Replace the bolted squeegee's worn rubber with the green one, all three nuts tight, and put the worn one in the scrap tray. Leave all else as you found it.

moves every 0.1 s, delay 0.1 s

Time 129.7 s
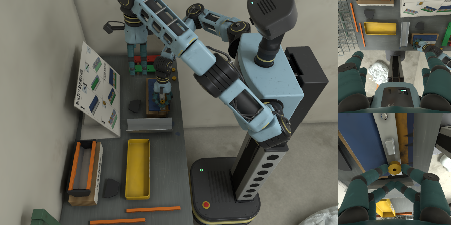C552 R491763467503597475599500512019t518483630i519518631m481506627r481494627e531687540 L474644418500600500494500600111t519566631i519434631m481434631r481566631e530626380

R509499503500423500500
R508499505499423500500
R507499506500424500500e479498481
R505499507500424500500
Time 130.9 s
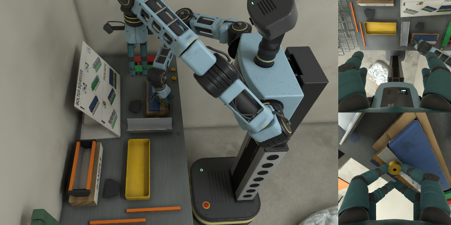C552 R492763474510597523409500541019t518483630i519518631m481506627r481494627e517684527 L474644418500600500494500600111t519566631i519434631m481434631r481566631e530626380

R492499500501424500500
R492499498501424500500
R493499496501424500500i499479491
R494499494500424500500i499479491e508486512
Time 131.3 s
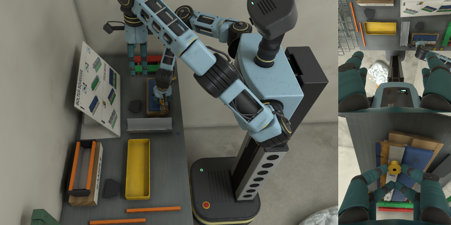C552 R488763474489597523410500457019t518483631i519517631m481506627r481494627e518681529 L474644418500600500494500600111t519566631i519434631m481434631r481566631e530626380

R495499492500424500500i499479491e510486514
R496499493500437500500i499479491
R498499495501460500500i498480491
R500499497501481500500i498480491
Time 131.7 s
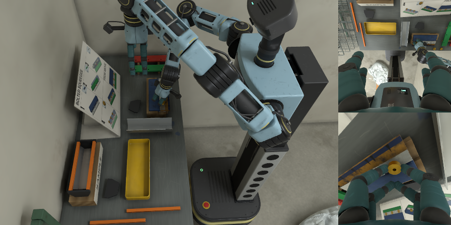C552 R486763472476597510462500408019t518482631i519517631m481506627r481494627e521677533 L474644418500600500494500600111t519566631i519434631m481434631r481566631e530626380

Ri498480491
Ri498480491
Ri498480491
Ri498480491
R501497499i498480491
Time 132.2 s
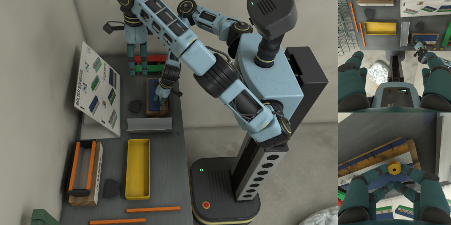C552 R486763472475596509467500406019t518482631i519517631m481506627r481494627e521677533 L474644418500600500494500600111t519566631i519434631m481434631r481566631e530626380

R501496499i498480491
R501494499i498480491
R501494499i498480491
R501493500i498480491
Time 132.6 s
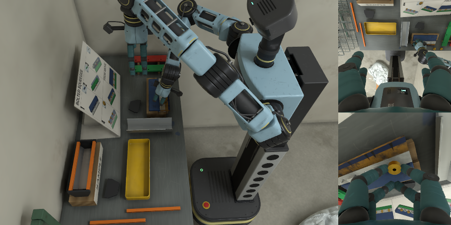C552 R486761472475597509467500406019t518482631i519517631m481506627r481494627e522677533 L474644418500600500494500600111t519566631i519434631m481434631r481566631e530626380

R501494499i498480491
R501495499i498480491
Ri498480491
Ri497480491
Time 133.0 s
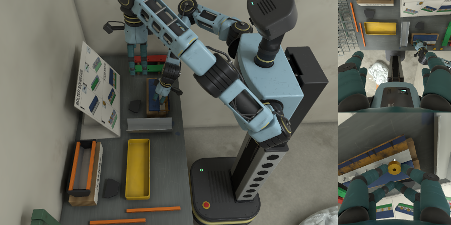C552 R486760472475596509467500406019t518482631i519517631m481506627r481494627e522676534 L474644418500600500494500600111t519566631i519434631m481434631r481566631e530626380

Ri497480491
Ri497480491
Ri497480491
R502494499500503500500i497480491
R503485499500507500500i497480491
R507482499500520500500i497480491
R513486499500537500500i497480491
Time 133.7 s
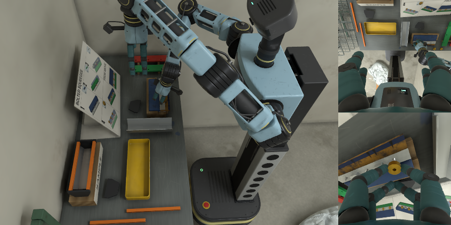C552 R487757472476597510463500407019t518482631i519517631m481506627r481494627e522675534 L474644418500600500494500600111t519566631i519434631m481434631r481566631e530626380

R518492498500554500500i497480491
R522497498500564500500i497480491
R524499496500568500500i497480491
R525499495500569500500i497480491
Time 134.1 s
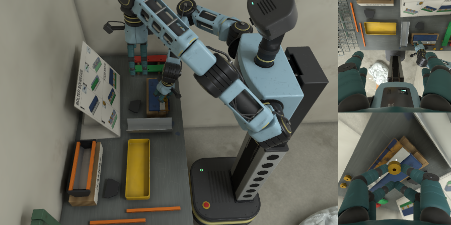C552 R492755472485597521417500444019t518482631i519517631m481506627r481494627e518678530 L474644418500600500494500600111t519566631i519434631m481434631r481566631e530626380

R526499493501569500500i497480491e492509489
R526499492501569500500i497480491e495509492
R526499490501569500500i497480491e498509496
R525499488500570500500i496480491e502509501
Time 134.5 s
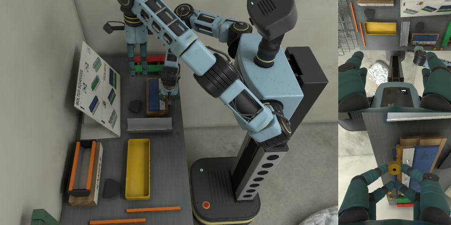C552 R501755470505597525402500518018t518482631i519517631m481506627r481494627e517681527 L474644418500600500494500600111t519566631i519434631m481434631r481566631e530626380

R525500487500570501500i496480491
R524500486500570501500i496480491
R522503486500566500500i496480491
R519510486500560500500i496480491
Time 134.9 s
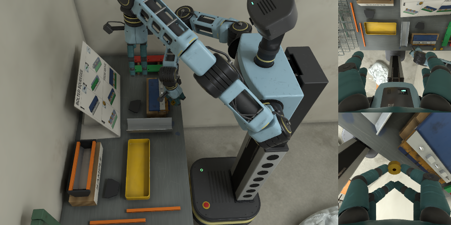C552 R509755466521597515444500583018t518482631i519517631m481506627r481494627e519684529 L474644418500600500494500600111t519566631i519434631m481434631r481566631e530626380

R514523489500547500500i496480491
R509538492500531500500i496480491
R505544496500516500500i496480491
R503541498i496480491
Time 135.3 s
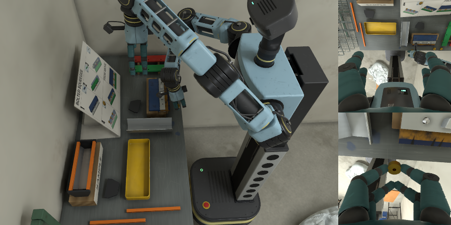C552 R513763462526597503491500600018t518482631i519517631m481506627r481494627e521689530 L474644418500600500494500600111t519566631i519434631m481434631r481566631e530626380

R502532499i496480491e498510494
R501523500i496480491
R501514500i496480491
Ri496480491
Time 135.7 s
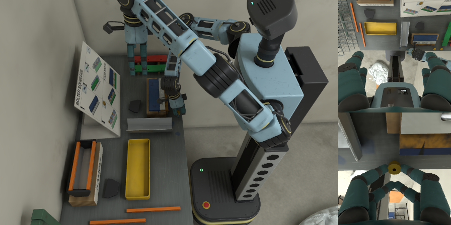C552 R513774462526597502495500600018t518482631i519517631m481506627r481494627e521692529 L474644418500600500494500600111t519566631i519434631m481434631r481566631e530626380

R501502499t501513495i496480491
Ri496480491
R501500499t501513496i495480491
Ri495480491
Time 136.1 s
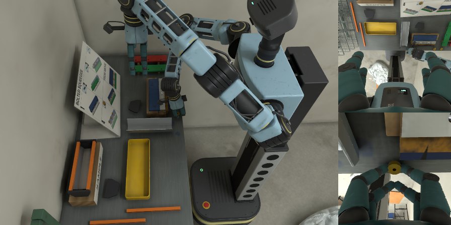C552 R514775462526597502494500600018t519483631i519517631m481506627r481494627e521693528 L474644418500600500494500600111t519566631i519434631m481434631r481566631e530626380

Rt500509497i497484494m500494497r500506497
Rt500503499i499495498m500498499r500502499
Rt500499500i500501500m500501500r500499500
Rt500497500i500503500m500503500r500497500
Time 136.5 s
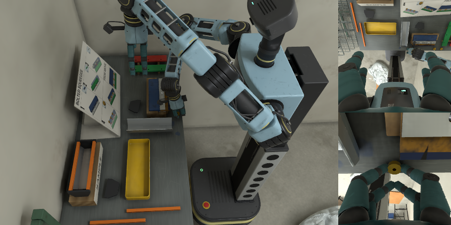C552 R514775462526597502494500600020t519482631i519518631m481506627r481493627e521693529 L474644418500600500494500600111t519566631i519434631m481434631r481566631e530626380

Rt500495500i500505500m500505500r500495500
Rt500491500i500509500m500514502r500486502
Rt500495500i500506500m500515503r500486503
Ri500503500m500513503r500488503
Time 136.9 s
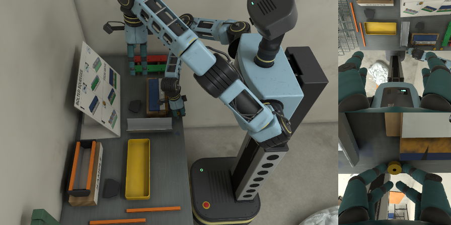C552 R513775462526597502494500600034t519475631i519525631m481515628r481485629e521693528 L474645418500600500494500600111t519566631i519434631m481434631r481566631e530626380

Rm500508502r500492502
hold
R501497499
R501485499
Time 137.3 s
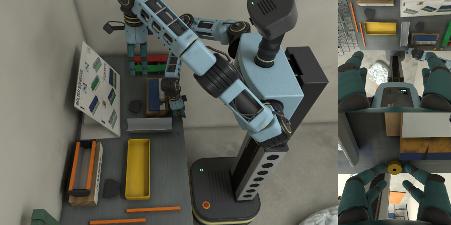C552 R513775462526597502494500600036t519474631i519526631m481525631r481475631e521693528 L474644418500600500494500600111t519566631i519434631m481434631r481566631e530626380

R501470499
R501453499500501500500m500501500
R500443500500505500500
R497447502500516500500
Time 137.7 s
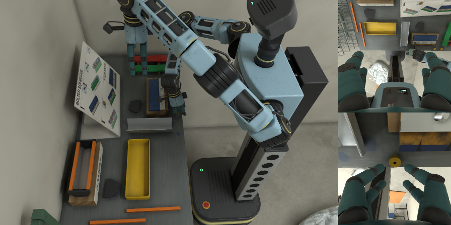C552 R513765462525597501495500600036t519474631i519526631m481525631r481475631e521688531 L474644418500600500494500600111t519566631i519434631m481434631r481566631e530626380

R494459505500529500500
R490476508500546500500
R486490511501558500500
R483498513501565500500e526494523
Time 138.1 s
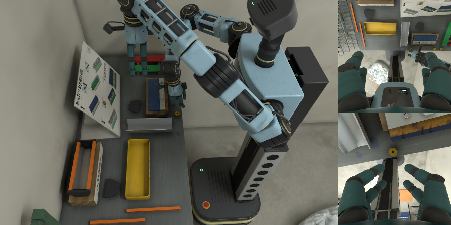C552 R511752463523597492529501596036t519474631i519526631m481526631r481475631e527684538 L474644418500600500494500600111t519566631i519434631m481434631r481566631e530626380

R481502514501568500500
R480502515501569501500
R479502515501569501500
R478502517501569501500
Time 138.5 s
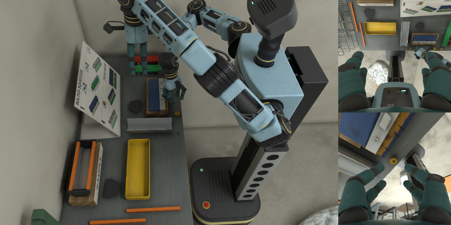C552 R504753468512597479588500548036t519474631i519526631m481526631r481474631e536682545 L474644418500600500494500600111t519566631i519434631m481434631r481566631e530626380

R477503519501568501500
R477503521501569500500
R477502522501569500500
R479502524501569500500e507498503
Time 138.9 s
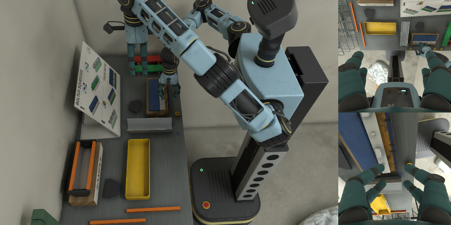C552 R496754474494597478596500473036t519474631i519526631m481526631r481474631e542682548 L474644418500600500494500600111t519566631i519434631m481434631r481566631e530626380

R479502525501569500500e504499502
R481502526501567500500e500498500
R482502525501564500500
R486501521501553500500
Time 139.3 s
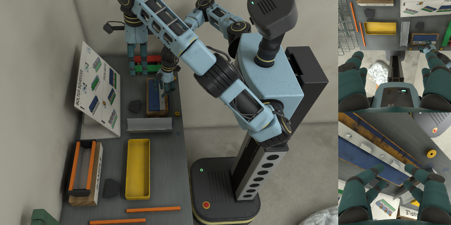C552 R489755483482598489550499413036t519474631i519526631m481526631r481474631e543682549 L474644418500600500494500600111t519566631i519434631m481434631r481566631e530626380

R490501516501541500500
R495500509500525500500
hold
hold
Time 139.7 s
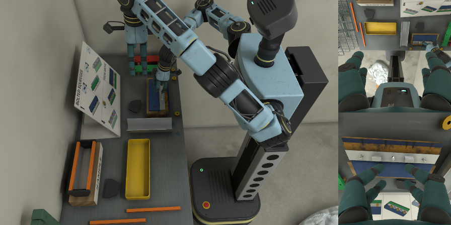C552 R485755489479598498507500400036t519474631i519526631m481526631r481474631e542682548 L474645418500600500494500600111t519566631i519434631m481434631r481566631e530626380

R501499500
hold
hold
Rt499488500i500512500m500512500r500487500
Rt499476500i500524500m500524500r500475500
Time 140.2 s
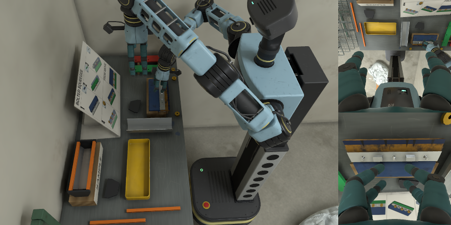C552 R485755489479598498506500400037t519474631i519526631m481526631r481474631e542682548 L474644418500600500494500600111t519566631i519434631m481434631r481566631e530626380

Rt500468500i500532500m500532500r500468500
hold
Rr500486499
hold
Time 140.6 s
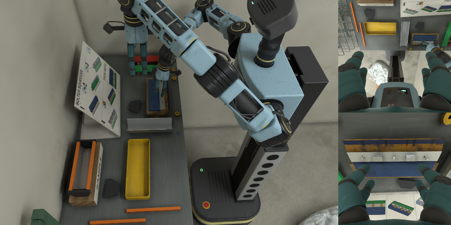C552 R485755489479598498506500400099t519441631i519557632m481556631r481444632e542682548 L474644418500600500494500600111t519566631i519434631m481434631r481566631e530626380

hold
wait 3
R501503499
R501509499
R500515499
